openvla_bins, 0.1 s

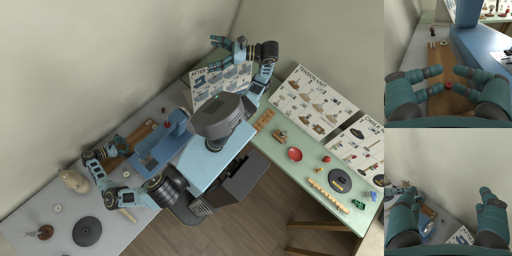R 82 -300 915, -98 -4 20, 10 -95 30, 112, tips 19 -66 131, 19 66 131, -19 66 131, -19 -66 131. L -359 82 1273, 72 -33 61, 57 78 -25, 13, tips 19 15 109, 19 -15 109, -19 -15 109, -19 15 109. Base. Camera 1290, 12 -38 -92

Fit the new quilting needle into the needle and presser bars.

128 128 128 128 128 128 255 128 128 128 128 128 128 128 128 128 128 128 128 129 128 129 128 128 128 31 128 128 128 128 128 128 128 128 128 128 128 128 128 128 128
